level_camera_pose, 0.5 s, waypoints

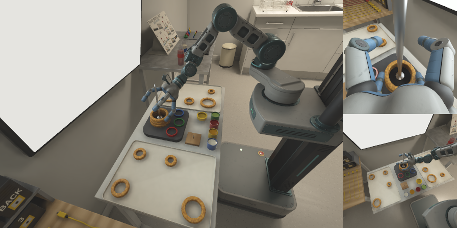R -114 511 607, -69 47 -55, -18 63 76, 132, tips 0 -70 158, 70 0 158, 0 81 157, -81 0 157. Base. Camera 632, -4 67 74, 100 6 0
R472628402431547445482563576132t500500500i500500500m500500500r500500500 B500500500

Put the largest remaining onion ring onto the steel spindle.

R472628402431546445481563576149t500485500i514500500m500503501r496500501
